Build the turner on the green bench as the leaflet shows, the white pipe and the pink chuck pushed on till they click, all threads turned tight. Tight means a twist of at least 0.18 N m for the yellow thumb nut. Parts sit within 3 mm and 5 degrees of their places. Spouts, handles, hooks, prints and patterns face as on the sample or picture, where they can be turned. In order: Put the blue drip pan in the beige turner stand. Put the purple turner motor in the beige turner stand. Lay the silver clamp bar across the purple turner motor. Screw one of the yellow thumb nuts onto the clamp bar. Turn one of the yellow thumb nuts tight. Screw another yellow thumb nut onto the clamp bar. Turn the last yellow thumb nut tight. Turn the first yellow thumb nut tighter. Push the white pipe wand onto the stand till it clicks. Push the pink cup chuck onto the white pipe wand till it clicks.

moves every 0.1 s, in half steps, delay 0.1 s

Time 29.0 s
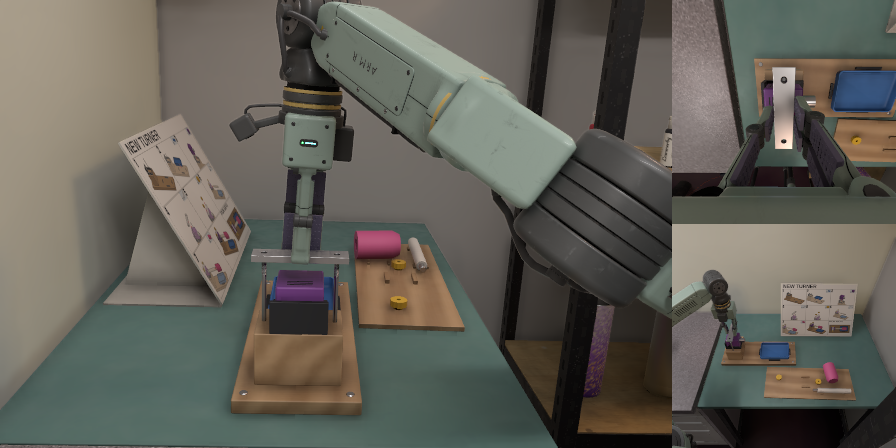C516 R489555417494600500496500600024e545528352

R500524500
R500522500
R500516500
hold
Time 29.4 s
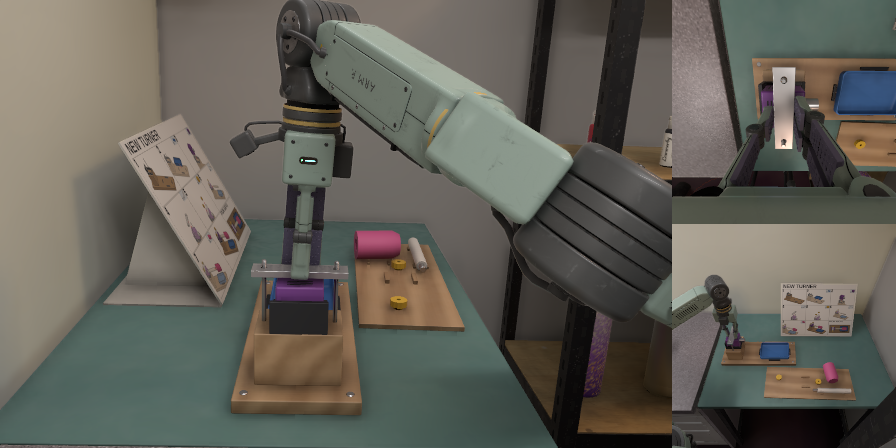C516 R489560417494600500497500600024e544530351

hold
hold
R500500500500500500513
hold
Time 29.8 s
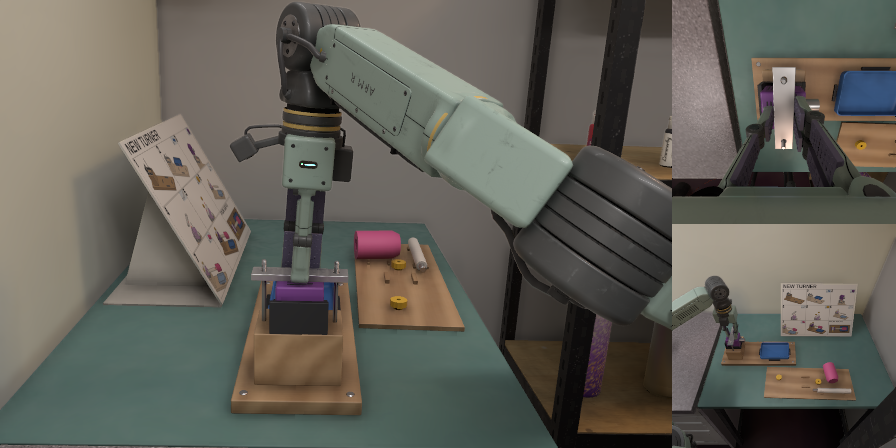C516 R489560417494600500497500600024e544530350

hold
hold
hold
hold
R500492500
